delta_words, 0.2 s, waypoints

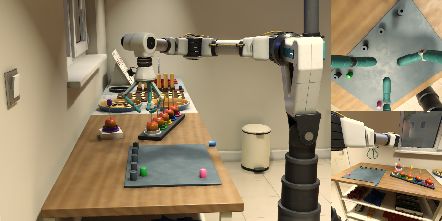R -82 406 1691, 0 100 0, 95 -1 32, 40, tips 0 -26 167, 23 13 167, -23 13 168. Base. Camera 1379, 0 22 98, 100 1 0

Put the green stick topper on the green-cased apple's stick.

R left 2 down 18 near 76 cw 5 close 1t500501500i500500500m500500500 B500500500
